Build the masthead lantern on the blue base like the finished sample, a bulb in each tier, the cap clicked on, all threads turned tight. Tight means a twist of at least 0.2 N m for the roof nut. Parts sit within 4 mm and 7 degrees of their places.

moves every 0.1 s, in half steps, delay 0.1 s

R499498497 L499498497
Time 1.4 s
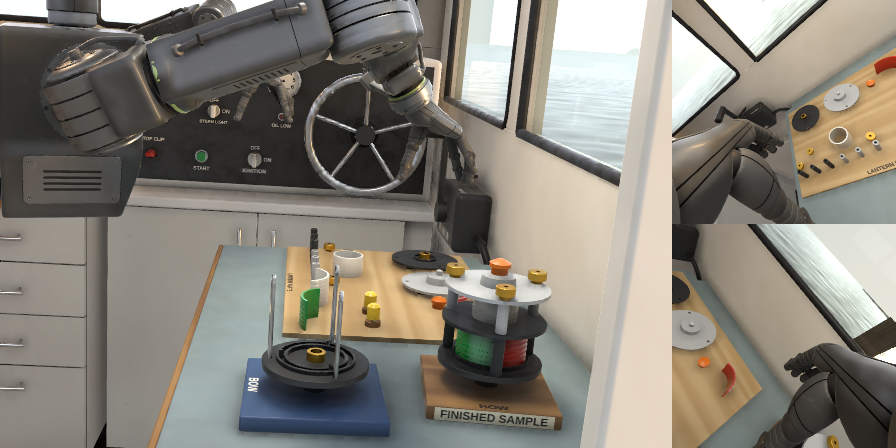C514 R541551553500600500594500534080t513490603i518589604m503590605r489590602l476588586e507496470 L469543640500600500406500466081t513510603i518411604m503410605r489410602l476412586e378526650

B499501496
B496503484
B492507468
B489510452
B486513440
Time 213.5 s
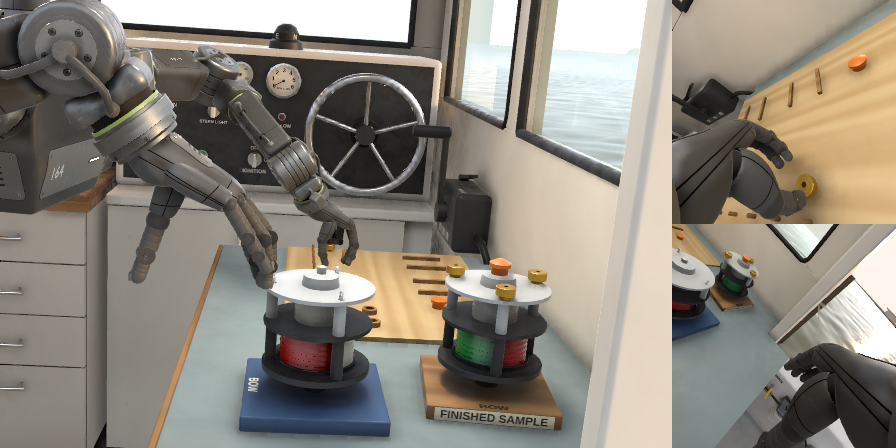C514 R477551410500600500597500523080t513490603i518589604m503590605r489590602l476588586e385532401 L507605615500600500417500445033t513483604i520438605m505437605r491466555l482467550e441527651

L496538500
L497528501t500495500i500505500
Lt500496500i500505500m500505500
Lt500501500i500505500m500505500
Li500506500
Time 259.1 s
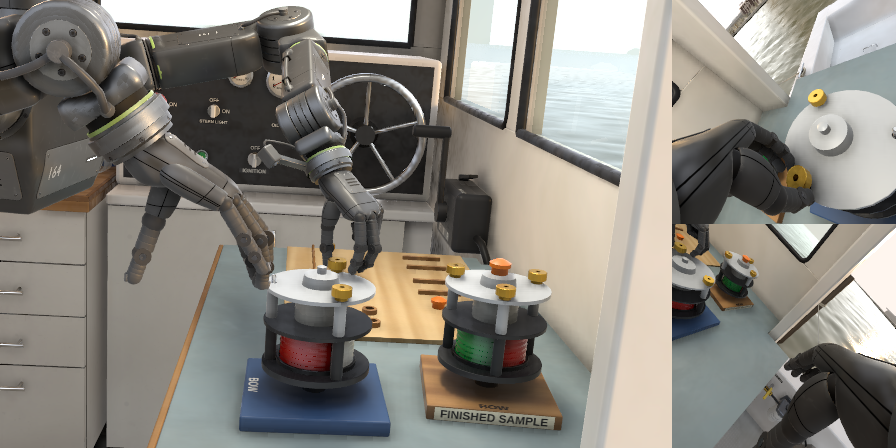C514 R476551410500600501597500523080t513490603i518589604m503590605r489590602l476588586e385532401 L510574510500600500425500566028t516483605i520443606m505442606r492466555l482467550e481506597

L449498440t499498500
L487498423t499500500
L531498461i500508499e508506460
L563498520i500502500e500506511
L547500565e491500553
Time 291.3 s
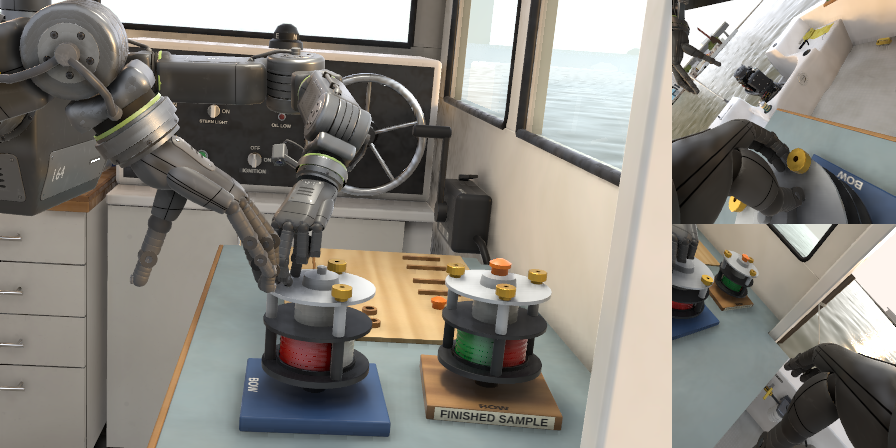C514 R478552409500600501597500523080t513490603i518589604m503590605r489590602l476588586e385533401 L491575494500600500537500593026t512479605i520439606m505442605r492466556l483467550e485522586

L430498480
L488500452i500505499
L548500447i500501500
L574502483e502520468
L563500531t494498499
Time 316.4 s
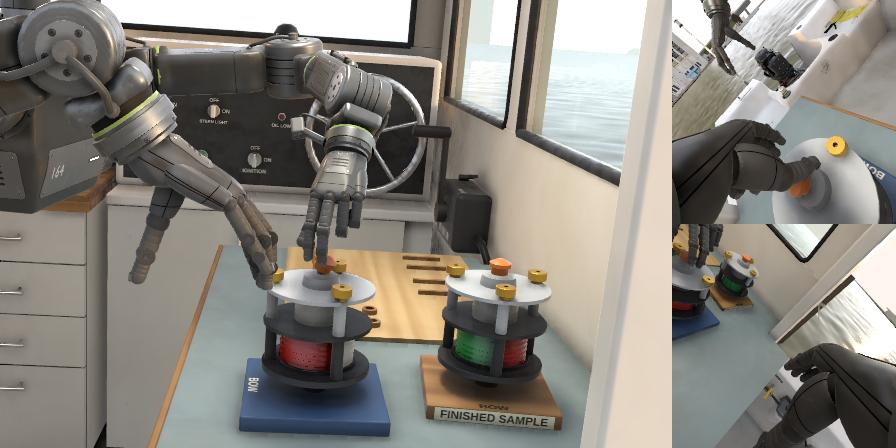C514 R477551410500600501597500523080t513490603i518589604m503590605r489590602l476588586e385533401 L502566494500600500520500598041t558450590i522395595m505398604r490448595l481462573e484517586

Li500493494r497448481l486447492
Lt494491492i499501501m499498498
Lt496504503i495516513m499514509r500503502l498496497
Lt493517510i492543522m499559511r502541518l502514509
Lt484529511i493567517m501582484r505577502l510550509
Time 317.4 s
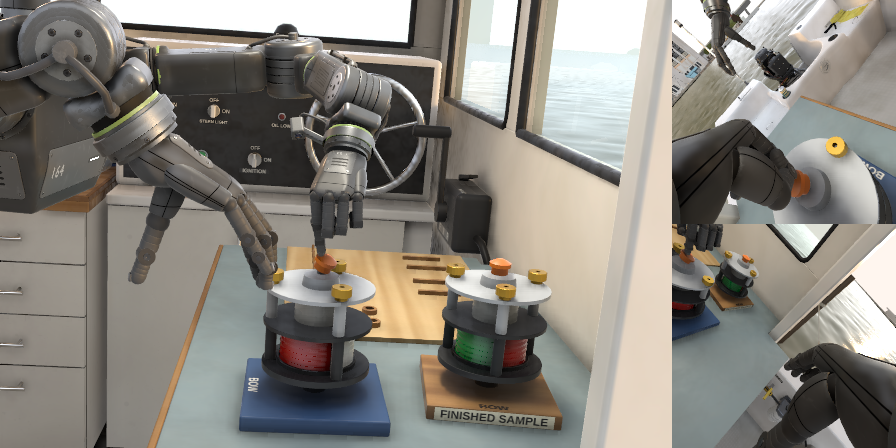C514 R477551410500600501597500523080t513490603i518589604m503590605r489590602l476588586e385533401 L502566494500600500520500598000t521459570i514455606m505463565r491467562l480467556e484516586

L498504504m500500499r500500496
L498510504t499501499i500501500r500499496
L498516504r500499498
L497516503t500501500
L498520504
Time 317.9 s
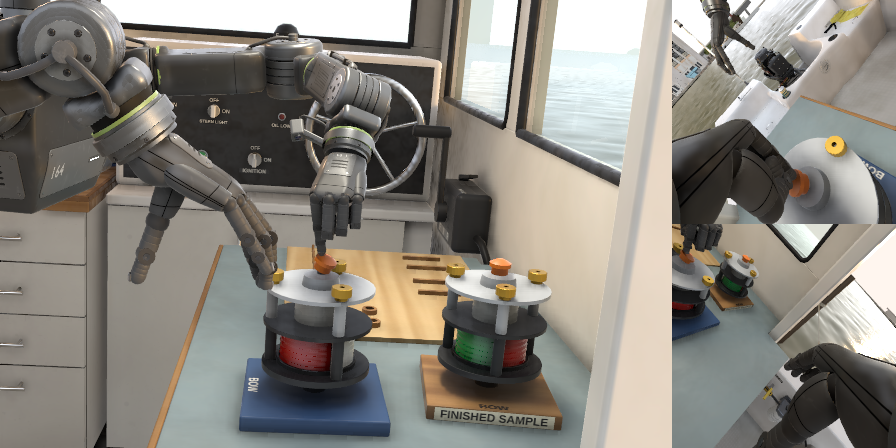C514 R477551410500600501597500523080t513490603i518589604m503590605r489590602l476588586e385533401 L502566494500600500520500598000t518462568i514460605m505463563r492466556l481467551e484517586

L500524504499502502500
L500526504
L502530505
L501530507502500501500
hold
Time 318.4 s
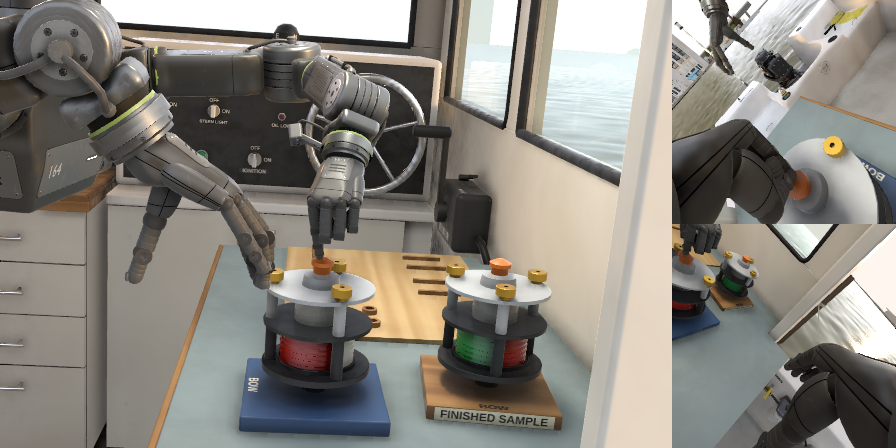C514 R476551410500600501597500523080t513490603i518589604m503590605r489590602l476588586e385532401 L501568493500600499520501598000t518463568i514458605m505463563r492466556l481467551e485519586

hold
hold
Li501503499
Li501504499
L503518508
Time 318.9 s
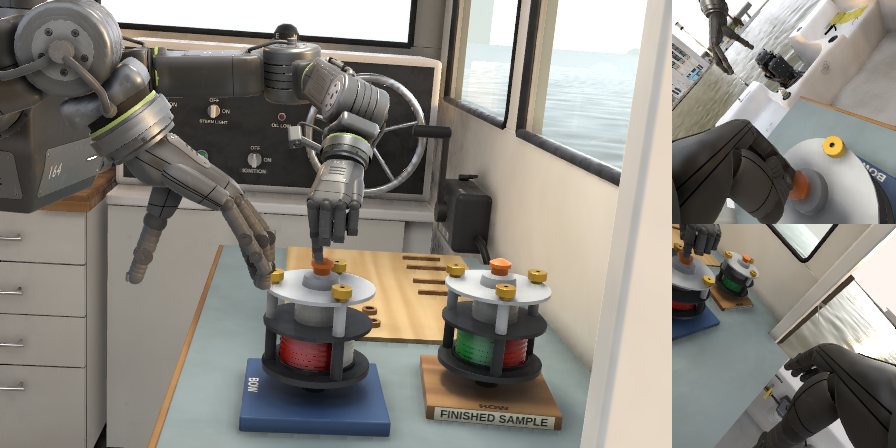C514 R476551410500600501597500523080t513490603i518589604m503590605r489590602l476588586e385532401 L501568493500600499520501598000t518463568i514457606m505463563r492466556l481467551e485519586

hold
L503520508i501506498
L502522510
L502524510i501507498
L502528510
Li501507497
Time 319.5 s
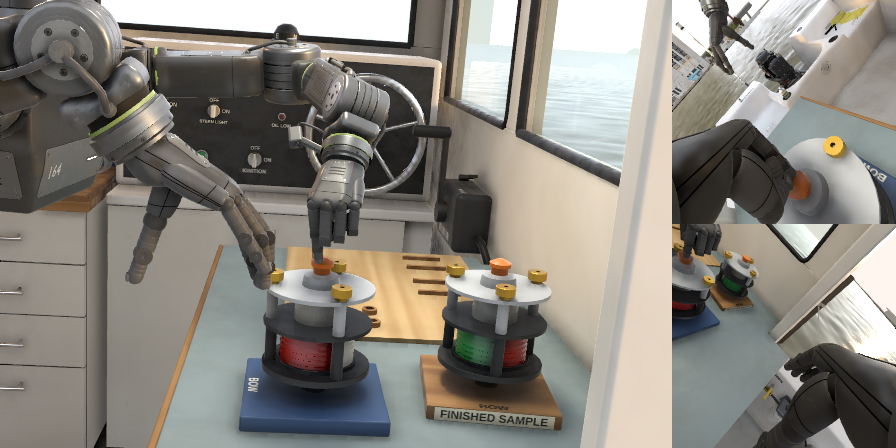C514 R476551410500600501597500523080t513490603i518589604m503590605r489590602l476588586e385532401 L501568493500600499520501598000t518463568i515458605m505463563r492466556l481467551e485519586

Li500506498
hold
Li500504499
hold
hold
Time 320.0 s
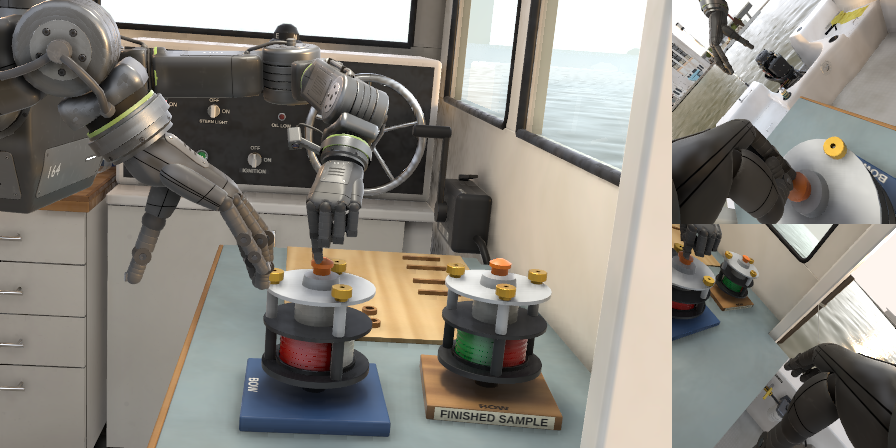C514 R476551410500600501597500523080t513490603i518589604m503590605r489590602l476588586e385532401 L501568493500600498520502598000t518463568i514459605m505463563r492466556l481467551e485519586

hold
L502502510502500501500
L501478507e498482499
L500458504500500500500e497474501
L497442501498500499500i501505498e496466498
L492448499e497472497
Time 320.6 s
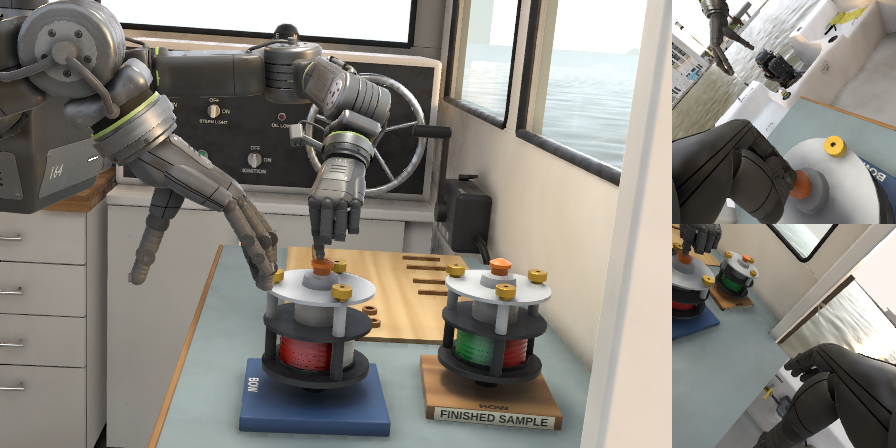C514 R477551410500600501597500523080t513490603i518589604m503590605r489590602l476588586e385532401 L502567493500600499520501598000t518463568i515462604m505463563r492466556l481467551e484518586

Lt500499500i499497501
Li499495502
hold
Li500499500
Li500499500
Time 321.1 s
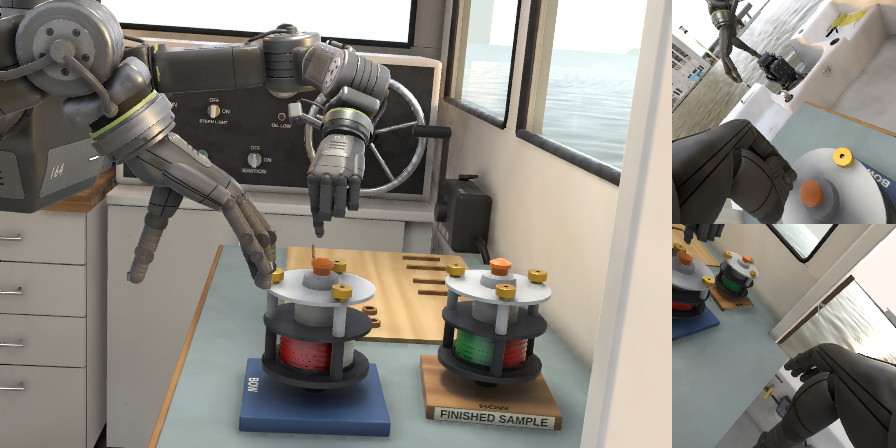C514 R477551410500600501597500523080t513490603i518589604m503590605r489590602l476588586e385532401 L501560493500600498520502598000t518463568i514460605m505463563r492466556l481467551e484514586

hold
Lt500500506i499492502m500500503
Lt498507524i500477504m499496518
Lt496528536i502465503m499480536
Lt496543530i504464500m500454538
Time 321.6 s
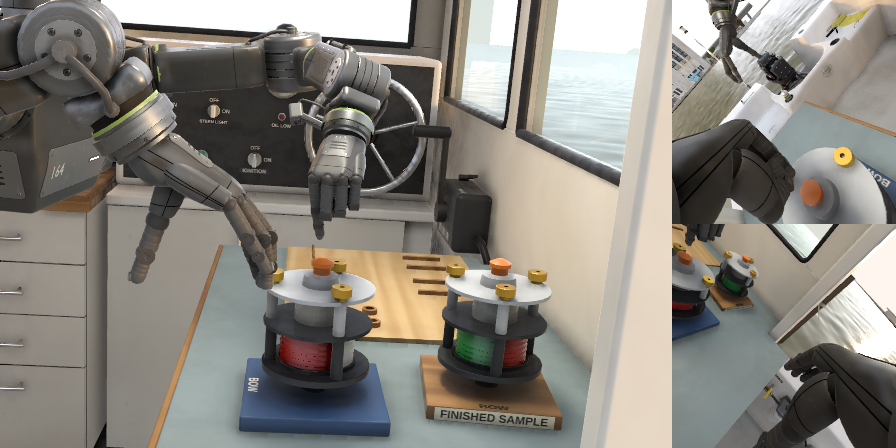C514 R477551410500600501597500523080t513490603i518589604m503590605r489590602l476588586e385532401 L501560493500600498520502598000t517464582i514447607m504463573r492466556l481467551e484514586

Lt497540514i503472496m501455525l501500500
Lt498526500i502484496m501466508
Li503491497m501483500
Lt499505499
hold
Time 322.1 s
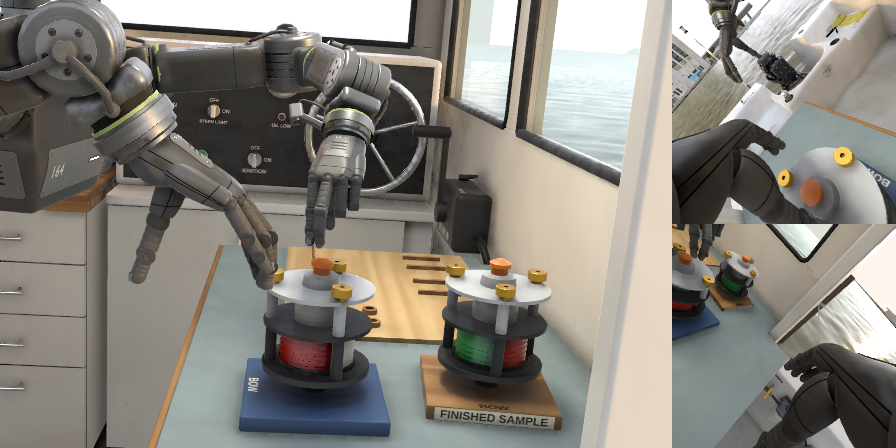C514 R477551410500600501597500523080t513490603i518589604m503590605r489590602l476588586e385532401 L501561493500600498520502598081t513508604i518415606m505414606r492466556l482467551e484514586

Li501496499m500499500
hold
Lt500493501i500501500m500503500
L492500503500492500500t500489501i500509500m500509500
L488502504500484500500t500488501i500512501m500512500
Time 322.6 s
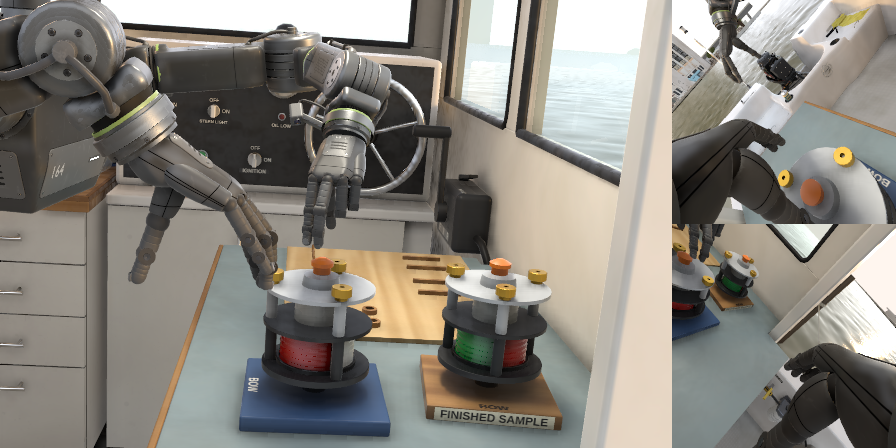C514 R477551410500600501597500523080t513490603i518589604m503590605r489590602l476588586e385532401 L501561493500600498520502598081t512509604i520412605m505411605r492466556l482467551e484514586

L483502504500476500500t500488500i500512500m500512500
L480504502500470500500t500488500i500512500m500512500
L477504503500468500500t500488500i500511500m500512500
L477504503500468500500t500493500i500511500m500512500
L477504503500468500500t500494500i500505500m500510500e490458502
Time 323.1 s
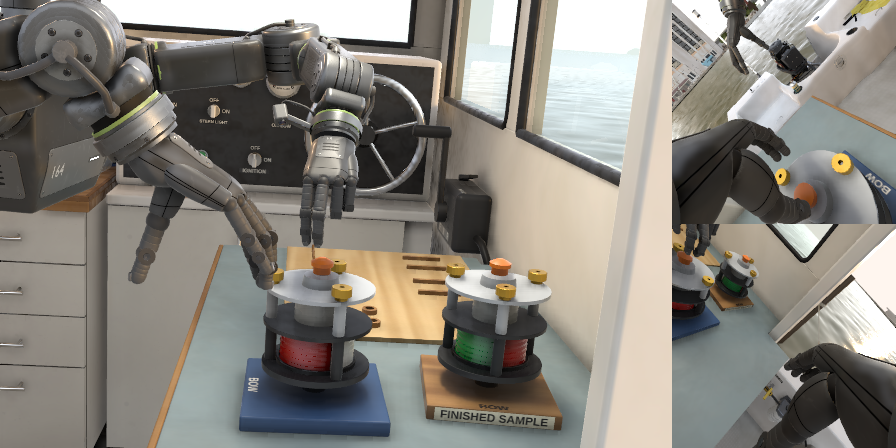C514 R477551410500600501597500523080t513490603i518589604m503590605r489590602l476588586e385532401 L498561493500600499504501600044t512489605i520433606m505431605r492466556l482467551e483509589

L479504504500468500500i500505500m500505500e489454500
L480504502500468500500t500497500m500503500e487452495
L480504502499468502500t501500500i500502500e488456493
L478504502499468502500t501495499i500503499m500504499r500500499l500500499
L477504503500468500500t500498500i500501500m500501500r501500500
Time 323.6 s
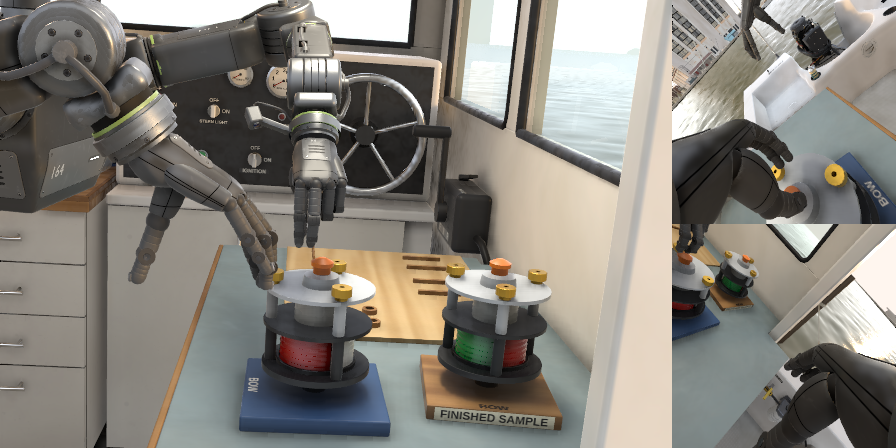C514 R477551410500600501597500523080t513490603i518589604m503590605r489590602l476588586e385532401 L495562493500600499485501599033t512485605i520439606m505438605r492466556l482467551e481502589

L477504503500468500500t500497500i500502500m500501500r500500499
L479504504500468500500t499500500i500499500m500499500r500500501
L479504504502468501500m500499500
L480504502502466501500t500501500
L480504502502466501500e488472478
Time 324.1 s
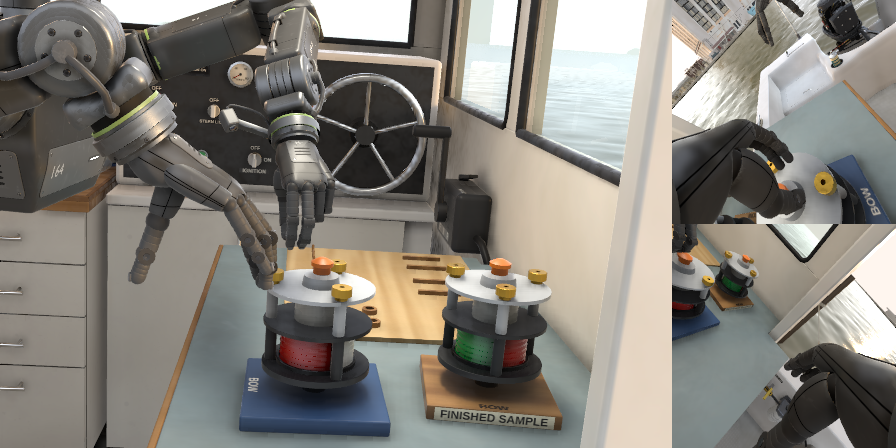C514 R477551410500600501597500523080t513490603i518589604m503590605r489590602l476588586e385532401 L491563493500600499465501594030t512482604i520440605m505439605r492466556l482467550e478495587

L480506502500468500500e490476478
L480512502500470500500
L481522503500474500500
L488536504
L492548503
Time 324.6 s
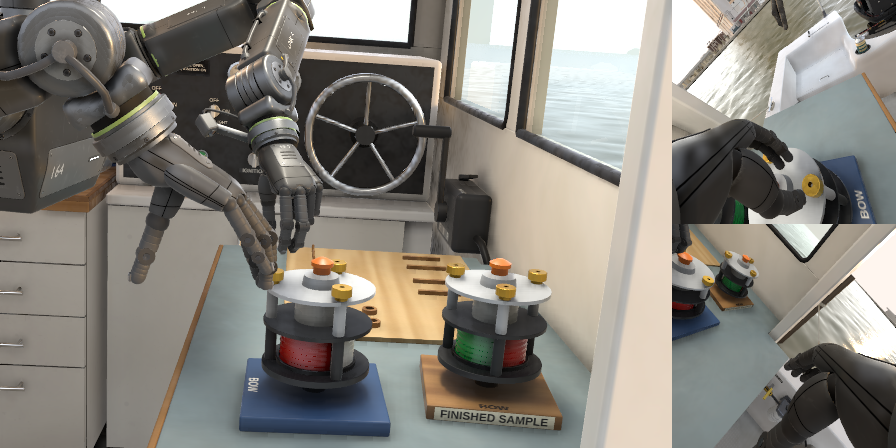C514 R477551410500600501597500523080t513490603i518589604m503590605r489590602l476588586e385532401 L488565493500600500446500584031t513482604i520439605m505439605r492466556l482467550e477491583

L495540502
hold
L497510503
hold
hold
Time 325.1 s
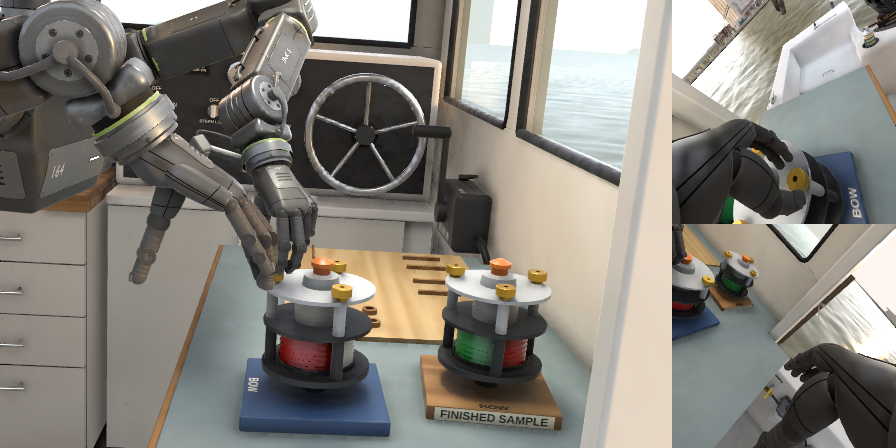C514 R477551410500600501597500523080t513490603i518589604m503590605r489590602l476588586e385532401 L487572493500600500443500582031t513482604i520439605m505439605r492466556l482467550e479494581

hold
L499506502500498500500
L501514503t500497500i500502500m500502500
L500518504t500495500i500504500m500504500
L500518504m500505500
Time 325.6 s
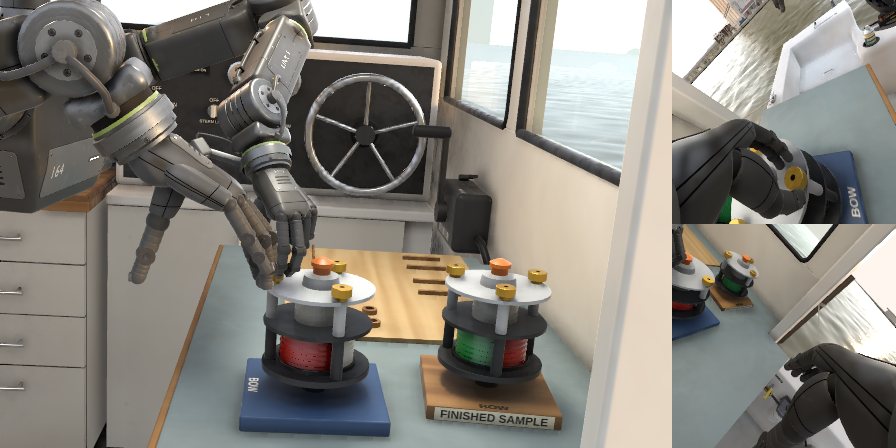C514 R477551410500600501597500523080t513490603i518589604m503590605r489590602l476588586e385532401 L487573493500600500442500582027t513480604i520441605m505441605r492466556l482467550e479496581

L498512504t500496500i500504500m500505500e507518503
Lt500496500i500504500m500505500
Lt500499500i500504500m500505500
Lt500501500i500502500m500505500
Lt500496499m500501499r500500499
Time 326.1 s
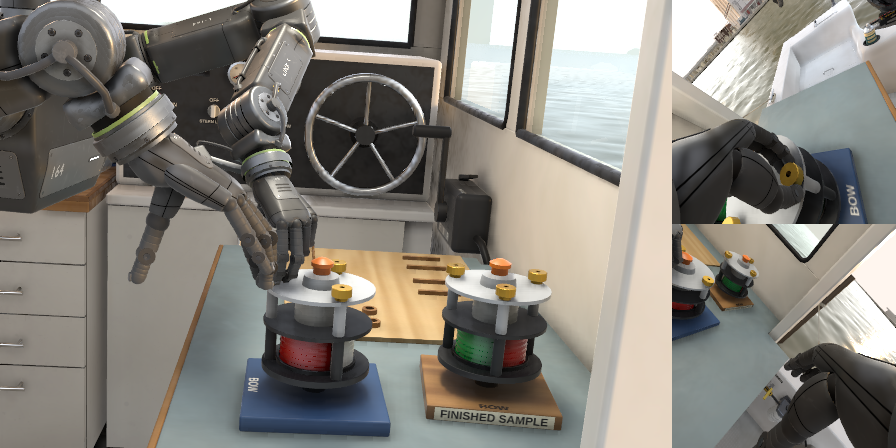C514 R477551410500600501597500523080t513490603i518589604m503590605r489590602l476588586e385532401 L487575494500600500442500582019t513478605i520445605m505446605r492466556l482467550e480498581

Lt501485496i499506498m500505497r500500498l500500499
Lt502476492i499510497m499508496r500500497l501500498
Lt502482494i499508497m499507497
L497498501500502500500t502482494i499509497m499508497r500500497l501499498
L497498501500516500500t503482494m500508497l501500498
L497498503500532500500i498510497r500500498e507520520
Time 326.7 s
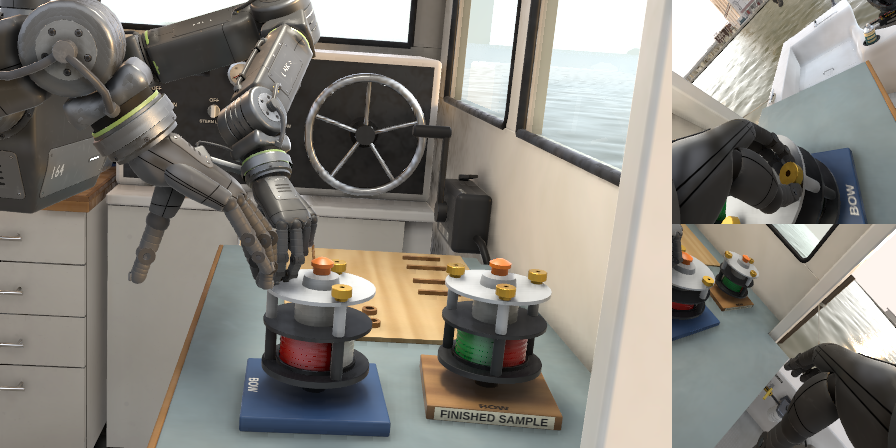C514 R477551410500600501597500523080t513490603i518589604m503590605r489590602l476588586e385532401 L487575494500600500443500582016t512475604i520446605m504448604r492466552l483467547e480498581

L496498505498544499500t503480493m500508497r500500498l500500498
L495498507498552499500t502478492i498511496m500509496r500500498l500500498
L495498507498554499500t501477491i499513496r500500498
L495498507500556500500t500477491i499515495m500510496r500500498l500499498
L494498504500556500500r500499498
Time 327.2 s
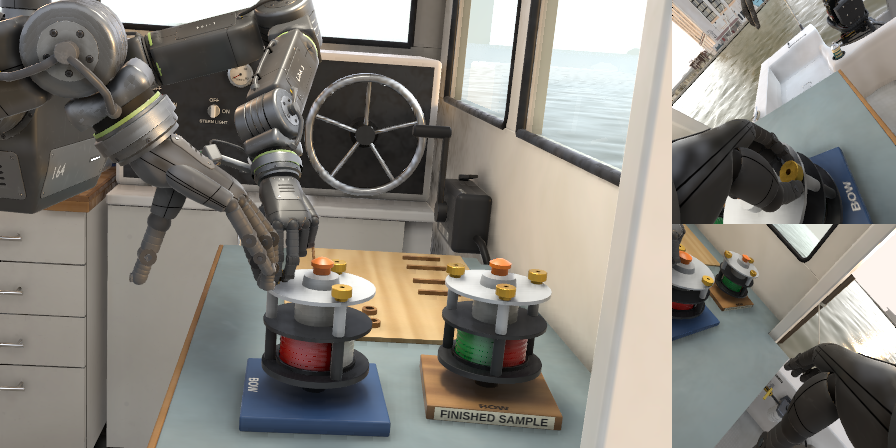C514 R477551410500600501597500523080t513490603i518589604m503590605r489590602l476588586e385533401 L487575494500600500465500594015t515474604i519444605m505448604r492467550l482467545e481500585

L494498504500558500500t497479491i498517494
L496498505498558499500
L496498505497558501500
L494498504499558502500t494480492r499499499l500499499
L494498504499558502500
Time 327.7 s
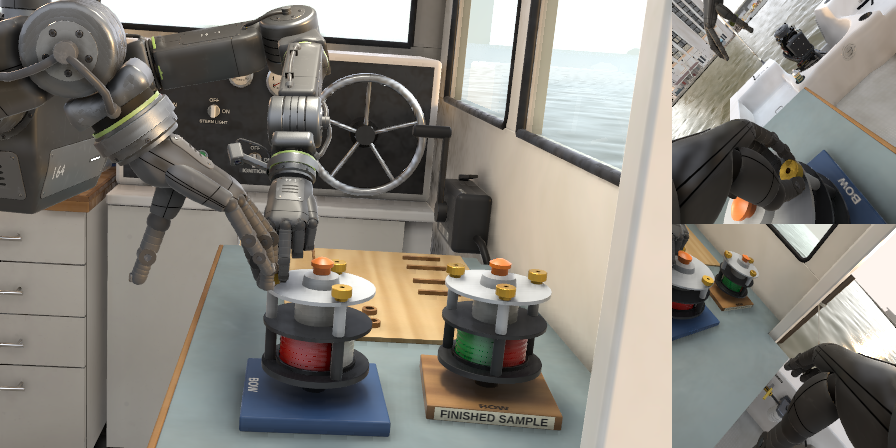C514 R477551410500600501597500523080t513490603i518589604m503590605r489590602l476588586e385533401 L488575494500600500504500600013t519472603i521443605m504450604r492466548l482466543e483510588

L493498506500558500500t492480492
L493498506500558500500
L493498506500548500500t490480491i497518494r500499500
L491498505500538500500
L491498505499528502500e502516486
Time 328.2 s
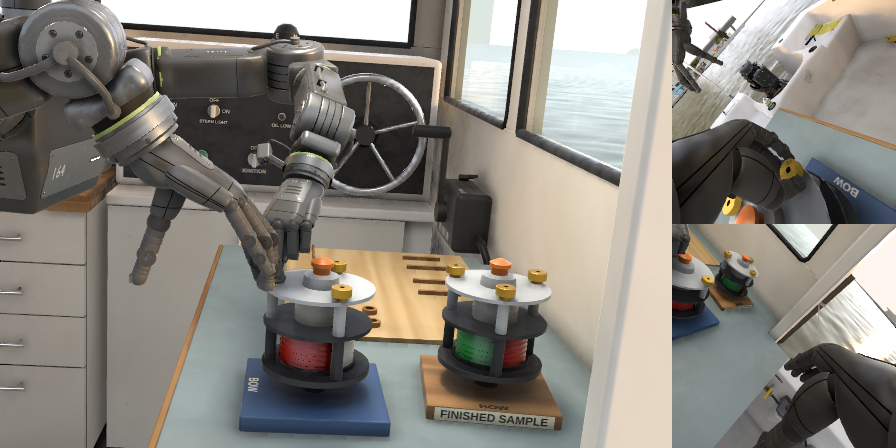C514 R477551410500600501597500523080t513490603i518589604m503590605r489590602l476588586e385533401 L488575494500600500534500594013t519472604i520443605m503450604r491465547l482465542e484519588

L491498507500524500500t489480492e502512486
L492498508500522500500e501508487
L492498508500522500500t488481491
hold
Lt500482493i498521493m501509496
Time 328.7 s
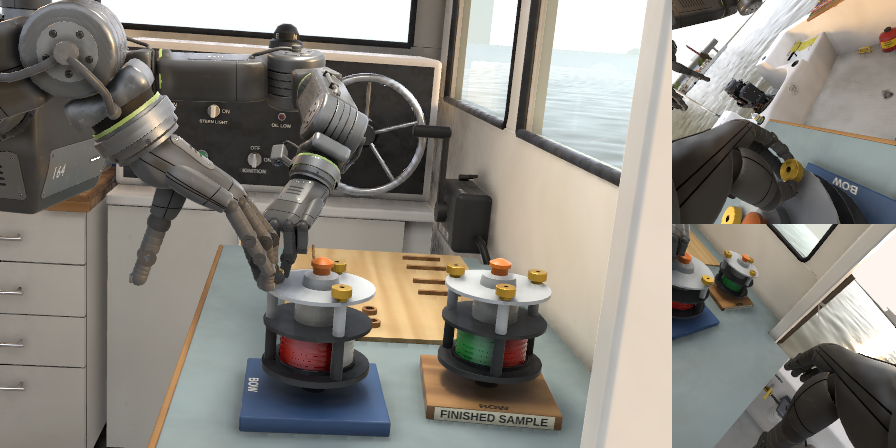C514 R477552409500600501597500523080t513490603i518589604m503590605r489590602l476588586e385533401 L488575493500600499550501587007t504467601i520443606m504452604r491464547l482465542e485522585

Lt512486495i498517495m501508496
hold
Lt512487495m500509495
L488498512t511486495i497518495
Lt508489496i498514496m500507496
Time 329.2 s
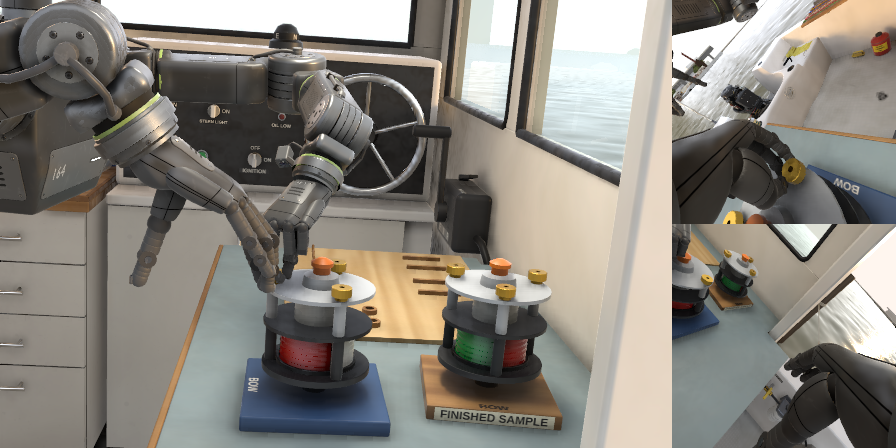C514 R477552409500600501597500523080t513490603i518589604m503590605r489590602l476588586e385533401 L488575493500600498552501585002t503462600i521443606m504453604r491464547l482465542e485522585

L487498510t503496499i499505499m500502499
L488498508t500501500i500499500m501499500
Lt500502500i500499500m500498500
Lt501502500i500498500m501498500
Lt501503500i500498499m501498499
Lt503508502i499496499m501492500r500501501l500501501
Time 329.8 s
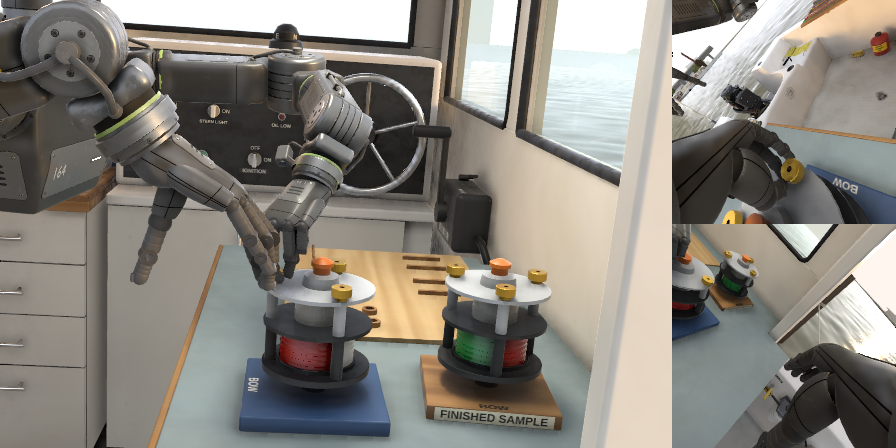C514 R477551410500600501597500523080t513490603i518589604m503590605r489590602l476588586e385533401 L488575494500600499552501586007t502465600i521440606m504450605r491464547l482465542e485522585

Lt507516503i499494499m501487500r500501504l501502502
L487498505502502501500t508516504i499496500m502485501r500501503l500501504
Lt509512503i499500500r500501506l500501503
Lt505505502i500503500m500499501l500501505
L502496501
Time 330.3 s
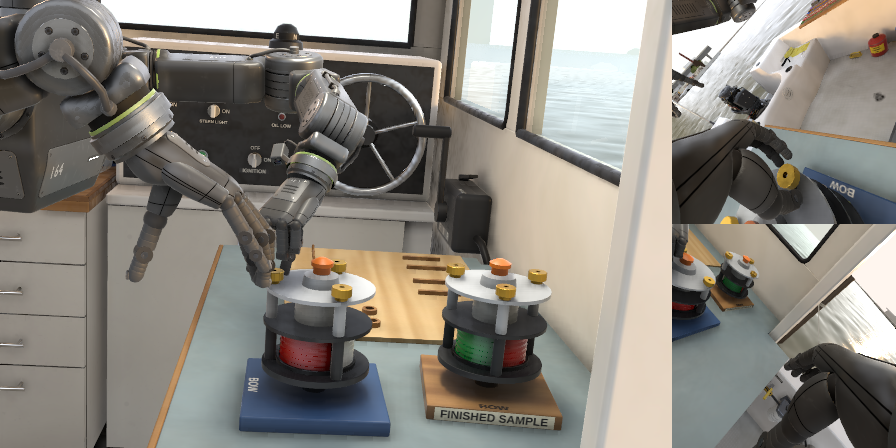C514 R476551410500600500597500523080t513490603i518589604m503590605r489590602l476588586e385533401 L487575494500600499553501585034t511482604i520436606m506435605r492466552l482467546e485522584

L502474501i500502500m499503500r500500502
L499450502m500502500
L500440504500494500500r500500501
L501446507500488500500
L509464510500476500500
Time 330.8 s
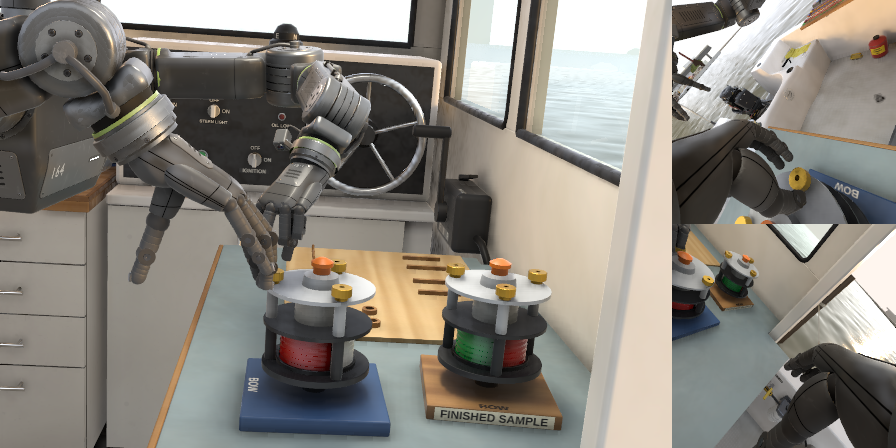C514 R477551410500600501597500523080t513490603i518589604m503590605r489590602l476588586e385532401 L487569494500600500552500586031t513483605i520439605m505439605r492466555l482468549e485520584

L514480514500466500500
L519492517500456500500e494468530
L520496519500450500500
L520498519500448500500
L520498519500448500500
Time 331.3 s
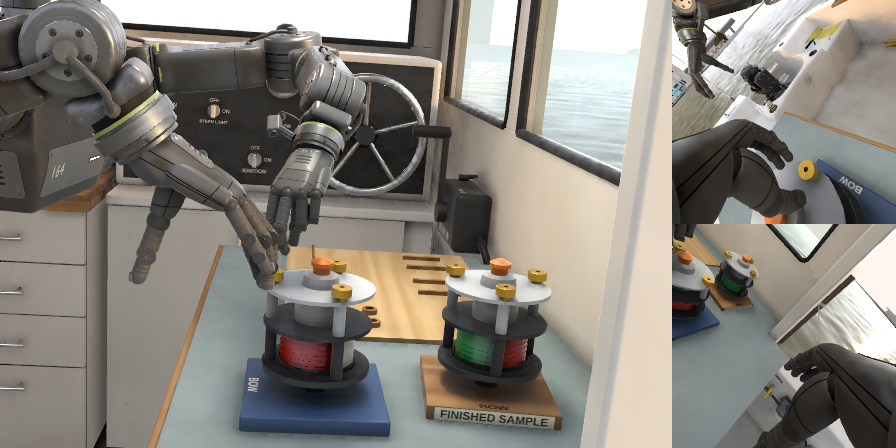C514 R477551410500600501597500523080t513490603i518589604m503590605r489590602l476588586e385532401 L491566496500600500530500596031t513483605i520439605m505439605r492466555l482468549e484514589

L522498520500450500500
L522498520500450500500e487452516
L522498520501448498500e485446511
L522498520501448498500e482442506
L522498520501448498500e482444501
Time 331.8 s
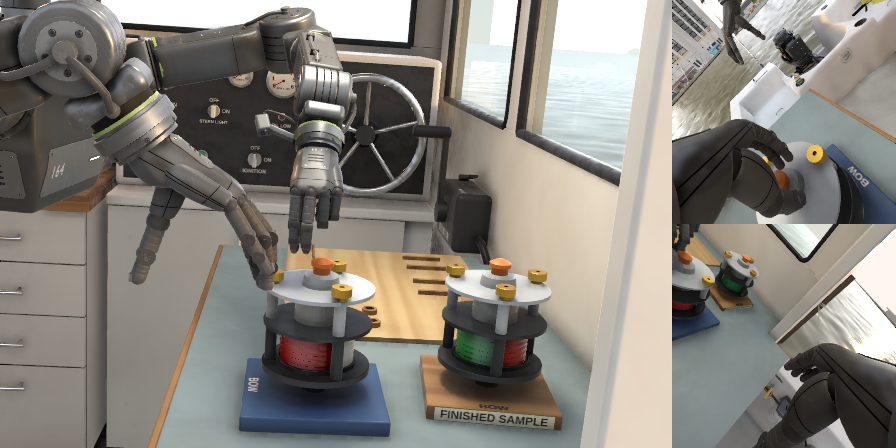C514 R477551410500600501597500523080t513490603i518589604m503590605r489590602l476588586e385532401 L495566499500600500496500600031t513483605i520439605m505439605r492466555l482468549e482506594

L522498520500448500500e482444497
L522498520500448500500
L522498520500448500500
L522498520500448500500
L523498518500448500500
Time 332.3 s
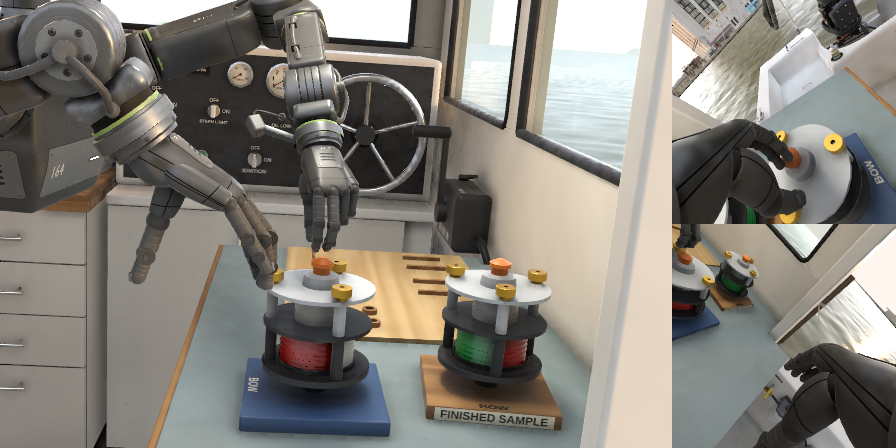C514 R477551410500600501597500523080t513490603i518589604m503590605r489590602l476588586e385532401 L500566503500600501463499593031t513483605i520439605m505439605r492466555l482468549e478496593

L523498518500448500500
L523498518500448500500e488470482
L520498519501448498500
L520498519499450497500
L517504516499456497500
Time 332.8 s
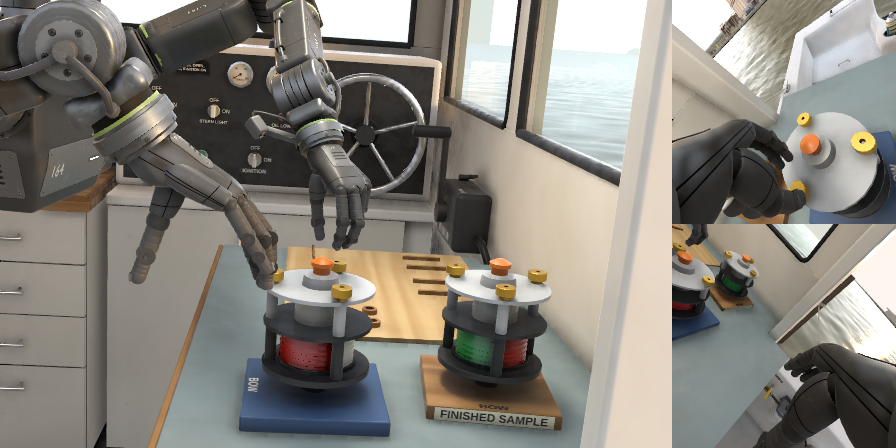C514 R477551410500600501597500523080t513490603i518589604m503590605r489590602l476588586e385532401 L504566506500600501435499576031t513483605i520439605m505439605r492466555l482468549e476489591

L514510514498464499500
L509528510500476500500
L505544509t500496500i500503500m500503500
L502550505t500494500i500506500m500505500
L500546504m500505500e512524486
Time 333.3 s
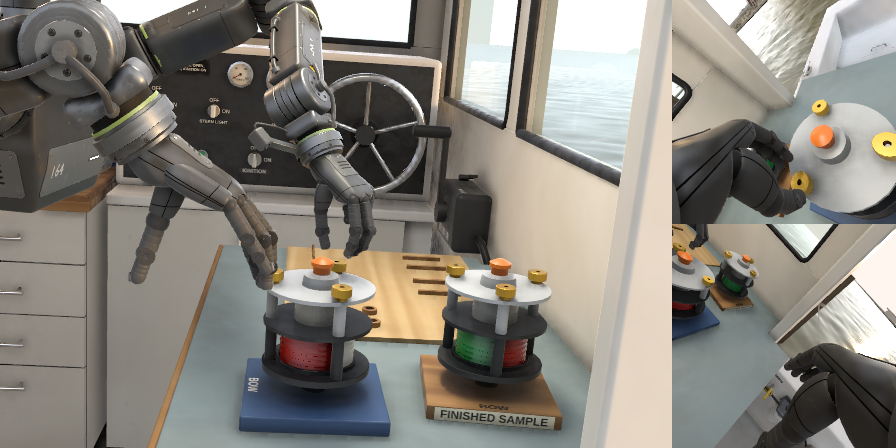C514 R477551410500600501597500523080t513490603i518589604m503590605r489590602l476588586e385532401 L507570508500600501421499562028t513481605i520440606m505440605r492466555l482468549e476490589

L498532504t500495500i500506500m500505500e508516490
Lt500500499i500506500m500505500
Li500506500m500506500
Lt500498499i500502499m500501499
Lt501487497i499505498m500504498r500500499
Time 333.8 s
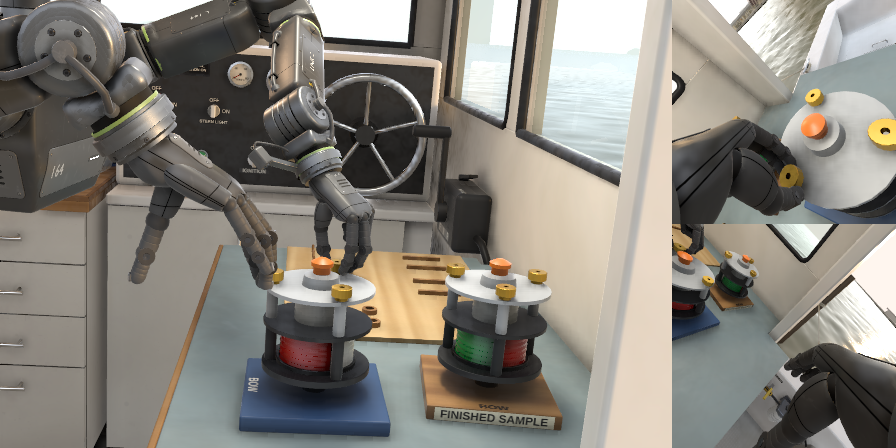C514 R477551410500600501597500523080t513490603i518589604m503590605r489590602l476588586e385532401 L507575508500600501421499561020t512479604i520447606m505447606r492466555l482468549e478493587

Lt502477493i498509496m500507496r500500497l501499498
Lt503471490i498513496m499511495
Lt503473490i498513495
Lr500500498l500500498
Lt503475490i497513495m500511495r500500498
L499498502500508500500r500500498l500500498
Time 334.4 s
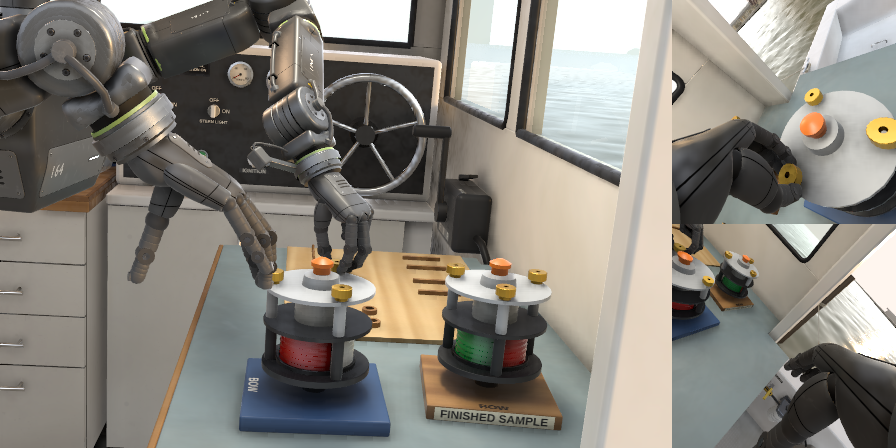C514 R477551410500600501597500523080t513490603i518589604m503590605r489590602l476588586e385532401 L507575508500600501421499561015t512476604i521447605m504448605r492466552l483467547e478493587

L498498504500524500500
L497498503500540500500r500500498l500499498
L496498505500550500500e502512527
L496498505498554499500
L496498505498556499500i497514495r500499498l500499499e507526531
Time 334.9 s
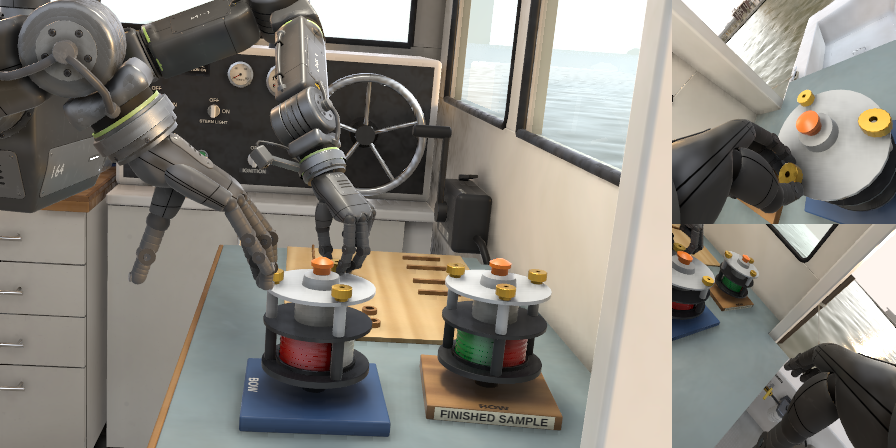C514 R477551410500600501597500523080t513490603i518589604m503590605r489590602l476588586e385532401 L507575508500600501432499573015t514475604i521447605m504448605r492466549l482466544e478493589

L496498505498556499500
L494498504498556499500t497477491i497516495l500499499
L494498504498550499500
L494498504500542500500t493478491i498517494r500499499
L496498505500532500500
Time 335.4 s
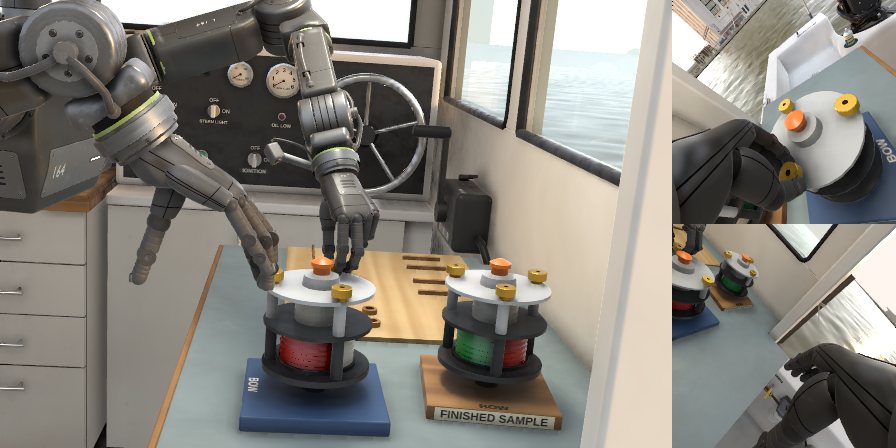C514 R477551410500600501597500523080t513490603i518589604m503590605r489590602l476588586e385533401 L507575508500600501463499593015t519474604i519446606m504448605r492465548l482465543e479500596

L496498505499524502500t491478491
L496498505499522502500
L496498505499520502500
L498498506500520500500t489478491i499516494
L498500506500520500500
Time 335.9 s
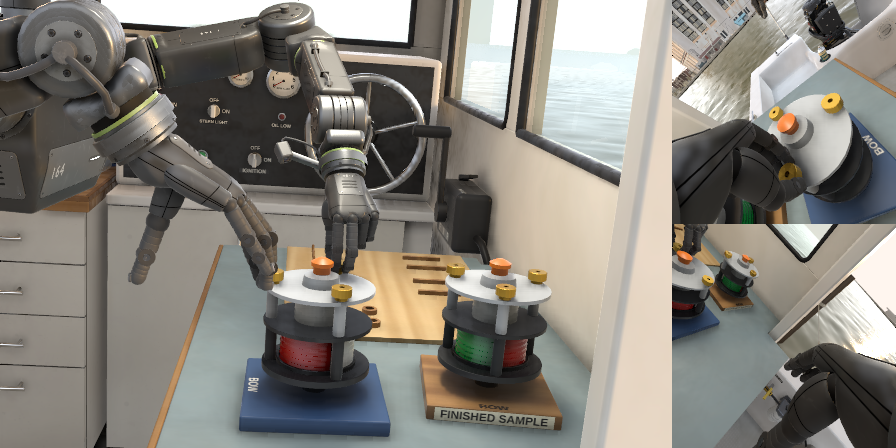C514 R477551410500600501597500523080t513490603i518589604m503590605r489590602l476588586e385532401 L507575508500600500477500597014t519474604i519446606m504448605r492464547l482465543e481505598

L498498506500520500500
L498500506500520500500t487478490
L500498506500520500500
L501500507500520500500i497512495m501513494
L501498507500516500500
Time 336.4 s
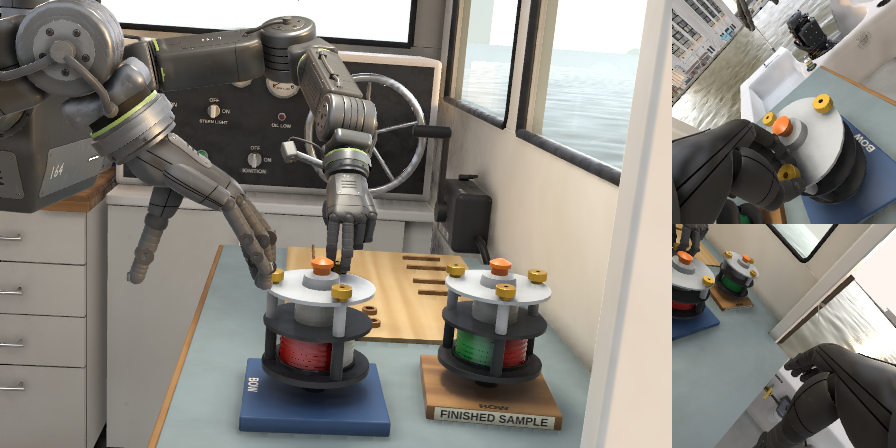C514 R477551410500600501597500523080t513490603i518589604m503590605r489590602l476588586e385532401 L506575508500600500490500599013t518473604i521448605m504446605r492464547l482465543e481510599

Li498512496m501512495
hold
L498500504500500500500
hold
hold
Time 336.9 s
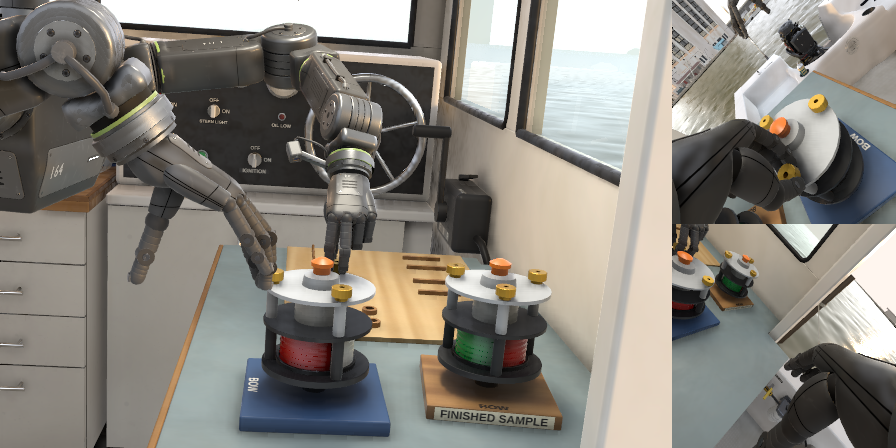C514 R477551410500600501597500523080t513490603i518589604m503590605r489590602l476588586e385532401 L506575508500600500495500600013t518473604i521448605m504446605r492464547l482465543e482513600

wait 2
Lt490480491i497510496
L501498503t494490497i499505499m501506498
Lt500501500i501500500m500501500
Li500499500m500499500
Lt499501500i500498500m500499500
Lt498502500i499498500m500498500
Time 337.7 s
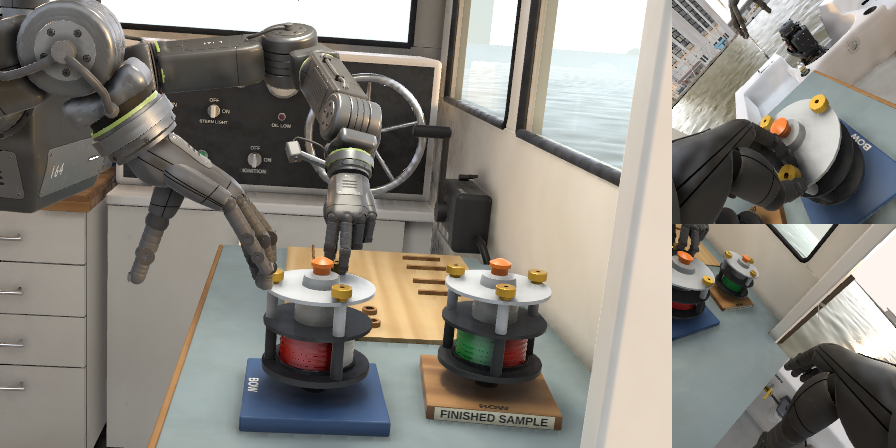C514 R477551410500600501597500523080t513490603i518589604m503590605r489590602l476588586e385532401 L506575508500600500495500600016t520475604i522448605m504444606r492464547l482465543e482513599

Lt498503500i500497500m500497500
Lt495507500i500492499m500493499r500502502l500500502
Lt494507500i499492499m500495499r500502505l500502504
Lt495505500i499494500m501498500r500502505l500501503
Lt497502500i499499500l501502504
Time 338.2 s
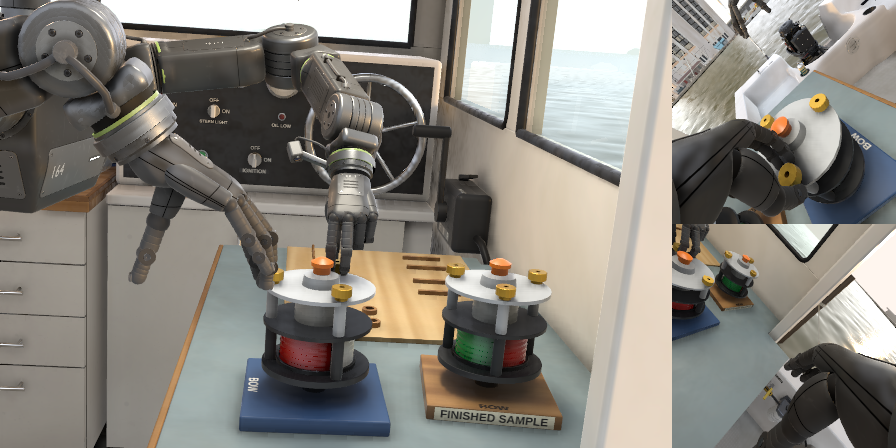C514 R477551410500600501597500523080t513490603i518589604m503590605r489590602l476588586e385532401 L506575508500600500495500600029t516481604i521440605m504438605r492466549l482465545e482513599

L497494503r500500502l501501503
L497472503r500499503
L495446507
L483426515r500500502l500500501
L465420527l500500501e481452531
